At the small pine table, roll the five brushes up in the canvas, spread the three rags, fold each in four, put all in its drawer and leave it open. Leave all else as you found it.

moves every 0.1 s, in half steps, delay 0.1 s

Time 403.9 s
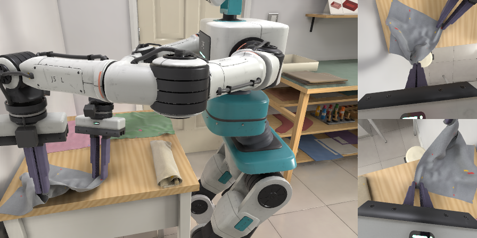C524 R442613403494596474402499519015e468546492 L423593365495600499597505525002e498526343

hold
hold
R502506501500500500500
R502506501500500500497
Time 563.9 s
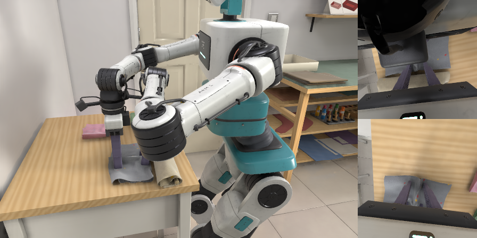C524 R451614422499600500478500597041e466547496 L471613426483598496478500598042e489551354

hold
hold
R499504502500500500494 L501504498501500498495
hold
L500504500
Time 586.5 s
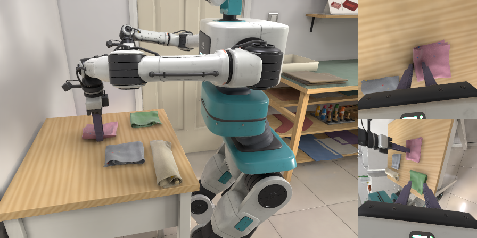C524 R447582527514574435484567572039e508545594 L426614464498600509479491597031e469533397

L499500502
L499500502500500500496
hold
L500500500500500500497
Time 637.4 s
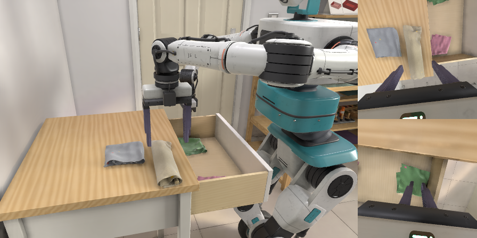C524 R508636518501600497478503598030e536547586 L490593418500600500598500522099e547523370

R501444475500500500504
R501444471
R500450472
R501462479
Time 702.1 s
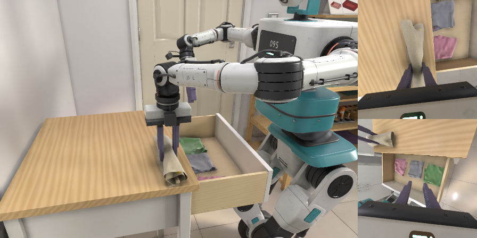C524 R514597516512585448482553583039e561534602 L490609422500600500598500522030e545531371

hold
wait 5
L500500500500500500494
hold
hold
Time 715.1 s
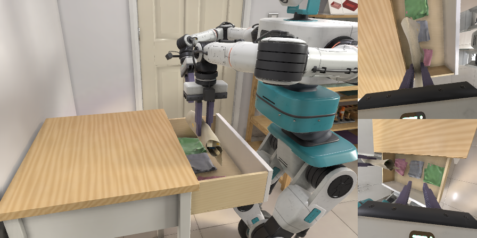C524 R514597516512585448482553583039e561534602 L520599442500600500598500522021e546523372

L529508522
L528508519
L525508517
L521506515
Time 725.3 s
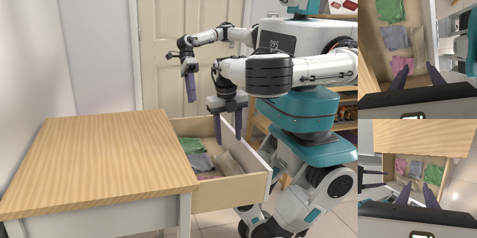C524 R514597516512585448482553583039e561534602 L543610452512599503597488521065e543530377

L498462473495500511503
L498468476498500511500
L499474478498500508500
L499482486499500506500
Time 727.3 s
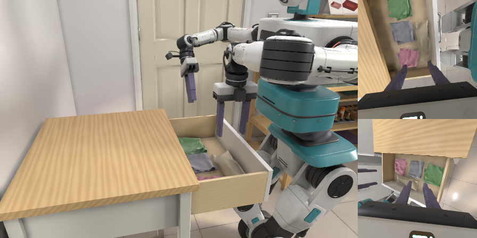C524 R514597516512585448482553583039e561534602 L543599444500600500598500522070e547522370

hold
hold
hold
hold
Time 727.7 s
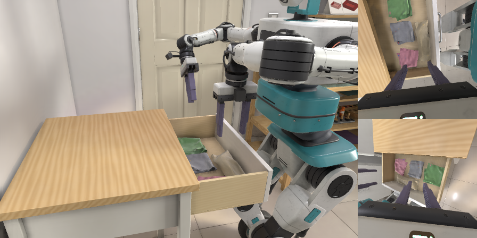C524 R514597516512585448482553583039e561534602 L543599444500600500598500522070e547522370

hold
hold
hold
hold
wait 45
done
